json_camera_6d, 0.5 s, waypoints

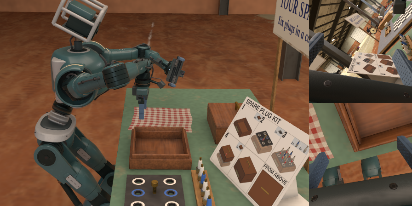R -51 36 1820, -1 93 36, -7 36 -93, 110. L 103 -135 1850, 10 14 -99, -33 94 10, 110. Base. Camera 841, 1 -93 -36
{"right": {"position": [-0.051, 0.036, 1.820], "rotation": [0.998, 0.035, -0.060, -0.068, 0.362, -0.930], "gripper": 0.110}, "left": {"position": [0.103, -0.135, 1.850], "rotation": [-0.940, -0.312, -0.136, -0.327, 0.939, 0.104], "gripper": 0.110}, "base": [0.000, 0.000, 0.000]}

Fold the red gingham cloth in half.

{"right": {"position": [-0.051, 0.036, 1.819], "rotation": [0.998, 0.035, -0.060, -0.069, 0.362, -0.930], "gripper": 0.110}, "left": {"position": [0.162, -0.066, 1.866], "rotation": [-0.196, -0.767, -0.610, -0.872, 0.421, -0.248], "gripper": 0.110}, "base": [0.000, 0.000, 0.000]}
